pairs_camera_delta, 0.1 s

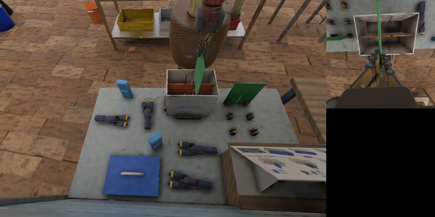R 172 -251 660, 4 47 88, -100 -1 5, 3. Base. Camera 821, -4 -48 -88

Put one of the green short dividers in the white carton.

position x=+2 y=+23 z=+43 rotation rx=-0.1 ry=+0.0 rz=+0.0 grip=-3
